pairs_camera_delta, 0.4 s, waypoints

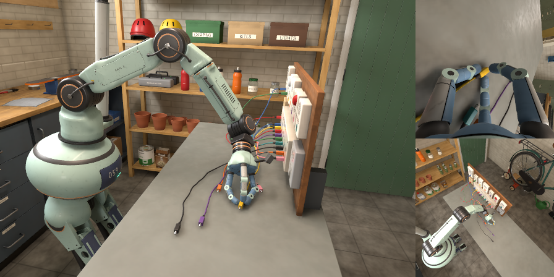R 101 178 812, -5 86 -51, -86 -30 -41, 18, tips 0 -16 146, 16 9 146, -15 9 147. Base. Camera 477, 3 -93 -36

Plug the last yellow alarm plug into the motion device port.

position x=-1 y=+3 z=+2 rotation rx=+0.0 ry=-0.1 rz=+0.3 grip=-5 index index_x=-5 index_y=-3 index_z=+0 middle middle_x=+2 middle_y=+0 middle_z=+0 | base forward=+0 left=+0 turn_left=+0.0
